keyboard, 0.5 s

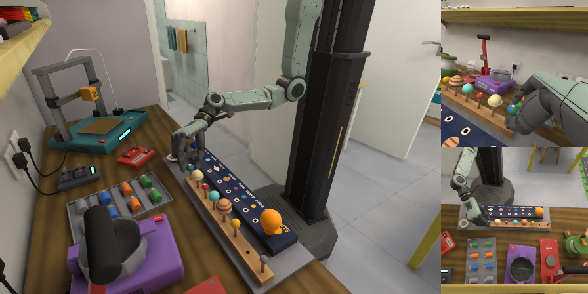R -109 439 627, -1 80 -60, -71 -42 -56, 19, tips 20 29 149, 20 83 151, 8 53 89, -14 48 79. Camera 520, -1 51 86, 100 2 0

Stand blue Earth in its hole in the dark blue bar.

> x15 thumb 0 10 0 index 2 -11 0
